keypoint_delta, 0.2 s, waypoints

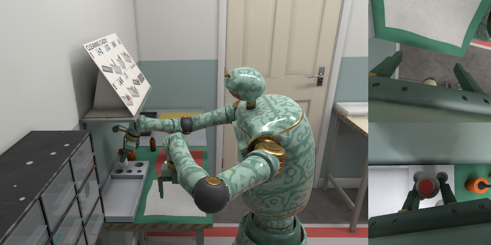R -318 689 1225, -45 89 9, -14 -18 97, 38. L -40 663 886, 0 100 1, 100 0 -3, 110. Base. Camera 788, -1 39 92, 100 3 0

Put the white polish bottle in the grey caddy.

R482508489481487488501505482 L500500500500500500500501500 B500500500
